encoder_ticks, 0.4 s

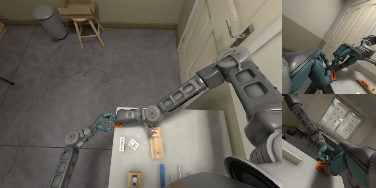R joints 65 42 -119 116 141 27 -78, 368 17 29, 22 39 -89, 46 76 45, 1, tips 17 36 124, 16 59 124, 7 45 62, -10 43 56. L joints 9 31 -41 80 131 -56 -44, 374 33 13, -49 -82 -29, -80 56 -24, 1, tips 15 -36 106, 20 -59 108, 7 -45 70, -10 -42 61. Torso joints 372. Base. Camera 209 -28 730, 31 -18 -93, -50 -87 0
2783,2527,697,3370,3648,2358,1165,1,17,36,124,16,59,124,7,45,62,-10,43,56,2151,2402,1577,2955,3534,1415,1545,1,15,-36,106,20,-59,108,7,-45,70,-10,-42,61,372,0,0,2048

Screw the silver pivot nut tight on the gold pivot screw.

2775,2527,702,3364,3636,2356,1171,0,17,56,116,19,40,117,7,45,63,-10,43,56,2150,2401,1577,2955,3534,1416,1544,0,19,-43,104,20,-51,105,7,-45,70,-10,-42,61,371,0,0,2048
